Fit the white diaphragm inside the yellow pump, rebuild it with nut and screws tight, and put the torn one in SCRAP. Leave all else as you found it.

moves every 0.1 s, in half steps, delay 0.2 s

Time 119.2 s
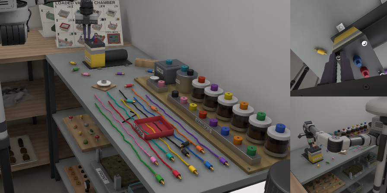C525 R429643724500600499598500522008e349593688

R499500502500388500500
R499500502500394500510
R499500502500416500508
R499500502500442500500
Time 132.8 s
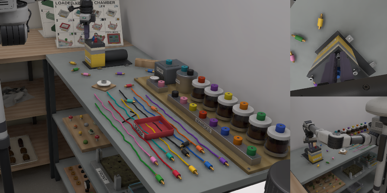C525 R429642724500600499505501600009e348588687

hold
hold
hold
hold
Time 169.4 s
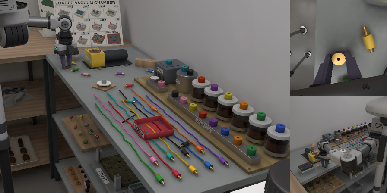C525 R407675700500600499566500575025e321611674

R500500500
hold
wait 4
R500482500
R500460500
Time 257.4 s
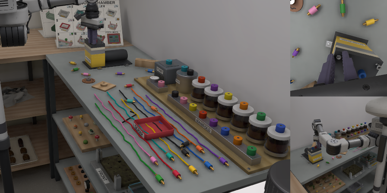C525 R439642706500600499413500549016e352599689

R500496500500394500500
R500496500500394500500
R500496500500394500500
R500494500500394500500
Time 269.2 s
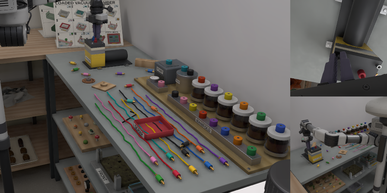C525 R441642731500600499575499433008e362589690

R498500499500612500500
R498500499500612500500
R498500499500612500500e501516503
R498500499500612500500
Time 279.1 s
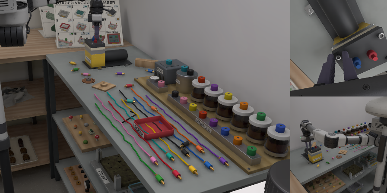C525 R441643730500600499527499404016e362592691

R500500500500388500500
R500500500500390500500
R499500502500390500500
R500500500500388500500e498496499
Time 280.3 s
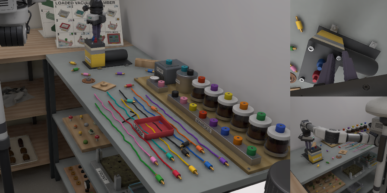C525 R441643731500600499536500593016e362584689

R500500500500482500500
R500500500500520500500
R500500500500560500500
R500500500500592500500
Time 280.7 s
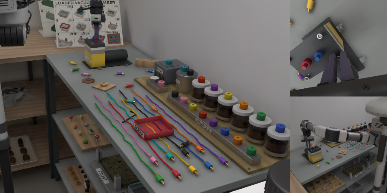C525 R441643731500600500493500600008e362582689

R500500500500606500500
R500500500499608502500
R500500500499610502500
R500500500500610500500e498520504
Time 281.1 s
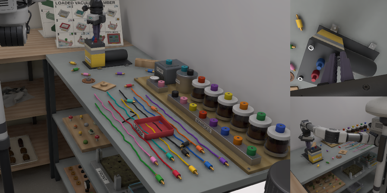C525 R441643731500600499551500586008e362585689

R498500499500608500500
R498500499500608500500
R499500497500608500500
R499500497500608500500
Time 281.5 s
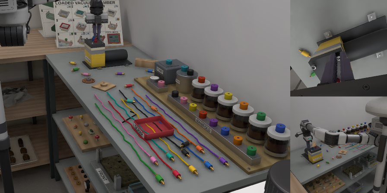C525 R441643731500600499598500522008e362588690

R498500499500610500500
R498500499500610500500
R498500499500608500500
R498500499500608500500
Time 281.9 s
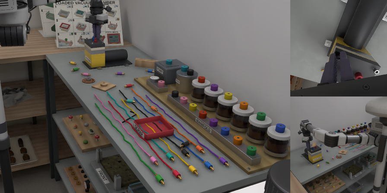C525 R441643731500600499577499436008e362591690

R498500499500608500500
R498500499500608500500
R498500499502608501500e497516501
R498500499502610501500
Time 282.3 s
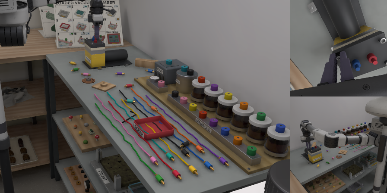C525 R441643731500600499516499401008e362592691

R498500499500610500500
R498500499500608500500
R498500499500608500500
R498500499500608500500
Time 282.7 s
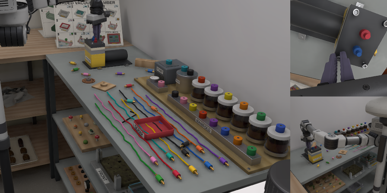C525 R441643731500600499439500421008e362594691

R498500499500608500500
R498500499500608500500
R500500500500610500500
R500500500500606500510
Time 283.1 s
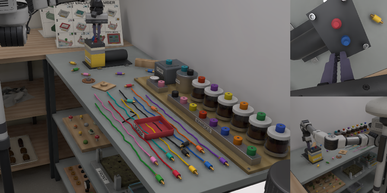C525 R441643730500600499401500490008e362595691

R500500500500582500508
R500500500500556500500
R500500500500530500500
hold
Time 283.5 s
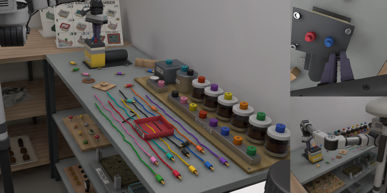C525 R441643731500600499422501563015e362596691

hold
hold
hold
R500500500500472500500
R500500500500442500500
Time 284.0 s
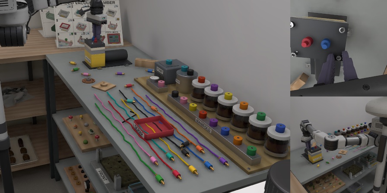C525 R441643731500600499428501569016e362596691

R500500500500418500500
R500500500500402500500
R500500500500394500500e502500501
R500500500500392500500
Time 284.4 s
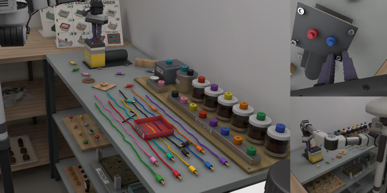C525 R441643731500600499407500538016e362595691

R500500500500392500500
R500500500500392500500
R500500500500392500500
R500500500500392500500
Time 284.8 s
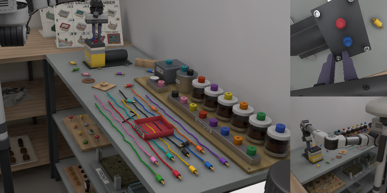C525 R441643731500600499408500460016e362595691

R500500500500392500500
R500500500500392500500
R500500500500392500500
R500500500500392500500
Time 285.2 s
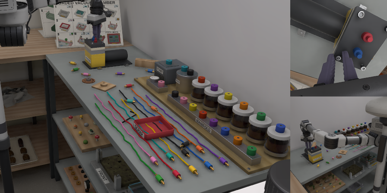C525 R441643730500600499466499406016e362593691

R499500502500392500500
R499500502500392500500e498498499
R500500500500392500500
R500500500500392500500
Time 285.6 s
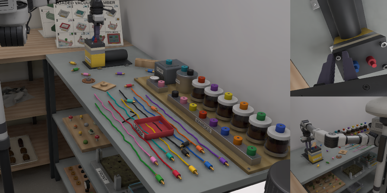C525 R441643731500600499545499411016e362591690

R500500500500392500500
R500500500500392500500
R500500500500392500500
R500500500500392500500
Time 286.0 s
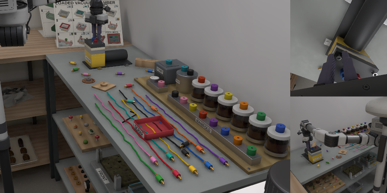C525 R441643731500600499596499471016e362590690

R500498500500392500500
R500498500500392500500
R500500500500392500500
R500500500500392500500
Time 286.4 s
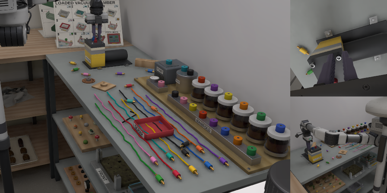C525 R441643731500600499587500549016e362587690

R500500500500392500500e501492498
R500500500500396500484
R500500500500424500500
R500500500500458500500
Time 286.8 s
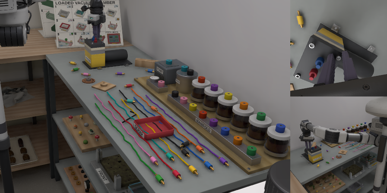C525 R441643731500600499524500597016e362584689

R500500500500492500500
R500500500500524500500
R500500500500564500500
R500500500500594500500
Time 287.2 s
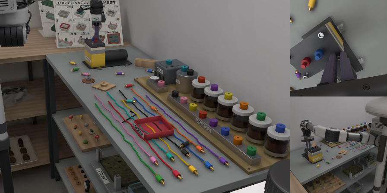C525 R441643731500600499488501599008e362583689

R500500500500606500500
R500500500500608500500
R500500500500610500500
R500500500500610500500
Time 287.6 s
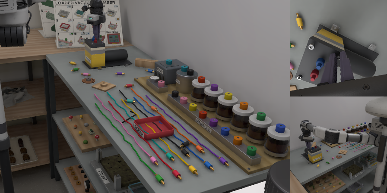C525 R441643731500600499548500588008e362585689

R498500499500610500500
R498500499500610500500
R498500499500610500500e500520504
R498500499502610501500
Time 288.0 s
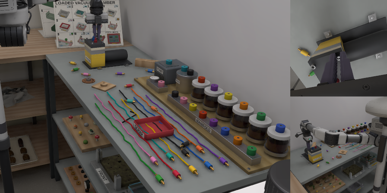C525 R441643731500600499597500525008e362588690

R498500499502610501500
R498500499500608500500
R498500499499608502500
R498500499499610502500
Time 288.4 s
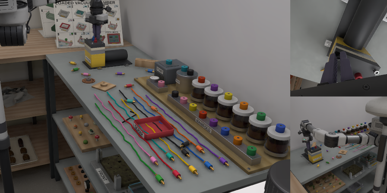C525 R441643731500600500584499445008e362591690

R498500499500610500500
R498500499500610500500
R498500499500610500500
R498500499502610501500
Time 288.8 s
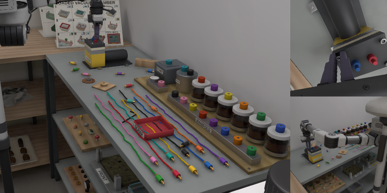C525 R441643731501600499517499401008e362592691

R498500499502610501500
R498500499500610500500e504510502
R498500499500610500500
R498500499500610500500
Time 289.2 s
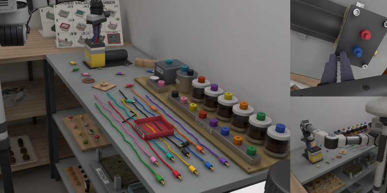C525 R441643731500600499439500420008e362594691

R498500499500610500500
R498500499499612502500
R498500499501612503500
R499500497500608500510
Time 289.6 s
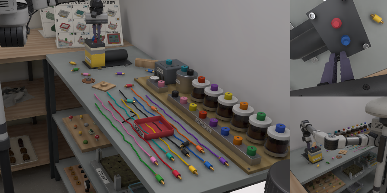C525 R441643731501600499401501489008e362595691

R499500497500586500507
R498500499500560500500
R500500500499532502500
hold
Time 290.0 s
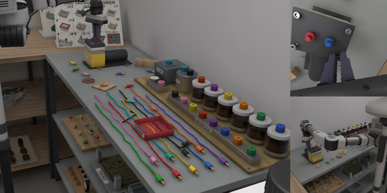C525 R441643730501600499419501559009e362596691

R500500500500502500500
hold
R500500500
hold
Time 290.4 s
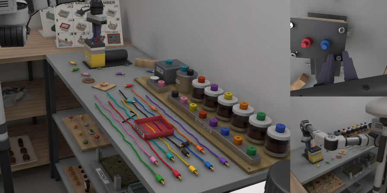C525 R441643731500600499429501570016e362596691

hold
R500498500500456500500
R500496500500414500500
R500496500500398500500e502496501
R500496500500396500500
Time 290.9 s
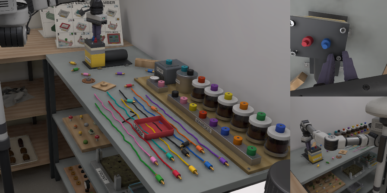C525 R441643731500600499421501561016e362596691

R500496500500396500500
R500496500500396500500
R500496500500396500500
R500496500500396500500
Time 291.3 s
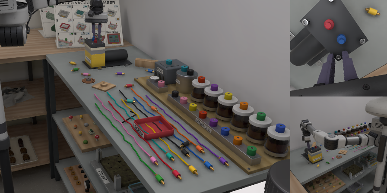C525 R441642731500600499401500488016e362595691

R500496500500396500500
R500496500500396500500
R500496500500396500500e498500499
R500496500500396500500
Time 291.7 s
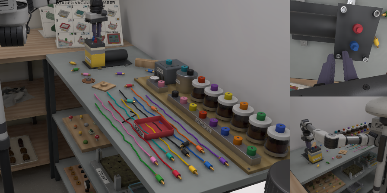C525 R441641730500600499438499422016e362593691

R500496500500396500500
R498496499500400500500
R490494497500424500500
R478492491500450500500
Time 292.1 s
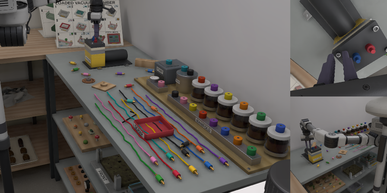C525 R441640731500600499511499401016e362592691

R458494481500462500500
R446498474500464500500
R454504476500464500500
R473506483500460500500
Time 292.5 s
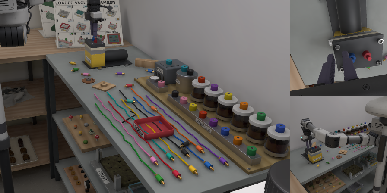C525 R436639728500600499554499416016e356590689

R488506492500436500500
R496506498500412500500
R498504499500400500500
R500502500500396500500
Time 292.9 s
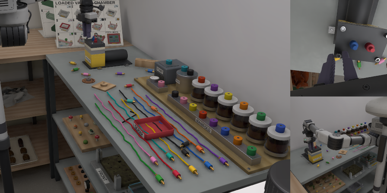C525 R429640725500600500580500440016e349589687

R500502500500396500500
R500504500500396500500
R500504500500396500500
R500502500500396500500
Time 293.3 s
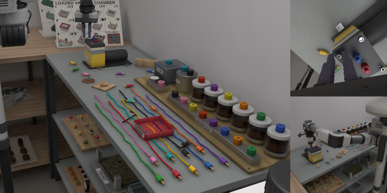C525 R429641724500600500599500512016e349585686

R499502502500396500500
R500504500501396498500
R500504500501396498500
R500502500500404500500
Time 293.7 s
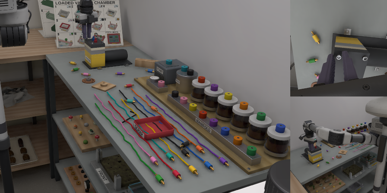C525 R429642724500600499562501579016e349582685

R500500500498440499500
R502500501500478500500
hold
hold
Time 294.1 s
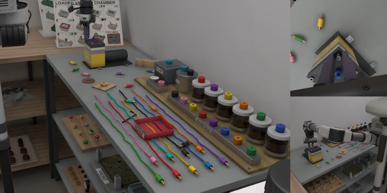C525 R429642724500600499502501600016e349578684

R498500499500500500484
hold
R500500500
hold
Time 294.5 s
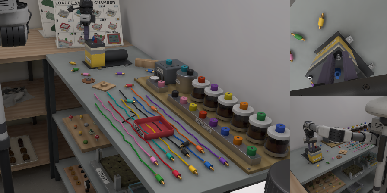C525 R429642724500600499500501600016e349578684

hold
hold
R502500501500506500500e501508503
R502500501500532500500e498514504
R502500501500560500500
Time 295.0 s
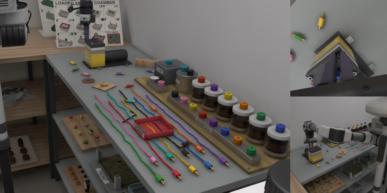C525 R429642724500600499501501600008e349579685

R500500500500586500500
R500500500500604500500
R500500500500612500500
R501500498500612500500
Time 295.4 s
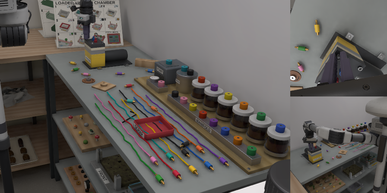C525 R429642724500600500540500592008e349581685

R501500498500610500500
R501500498500610500500e502522505
R501500498500612500500
R499500497500612500500
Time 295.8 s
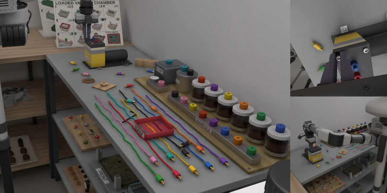C525 R429642725500600500595500532008e348585686

R499500497500612500500
R499502497499612502500
R499502497499612502500
R498500499500612500500
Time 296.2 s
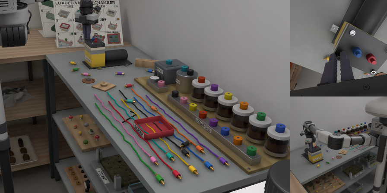C525 R429642725500600499587499451008e348589687

R498502499500610500500
R498502499500610500500
R498502499500612500500
R498502499502612501500e501516503
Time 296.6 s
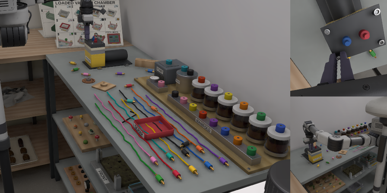C525 R429642724500600499522499403008e349591687

R498502499502612501500
R497502501500612500500
R497502501500610500500
R497502501502610501500
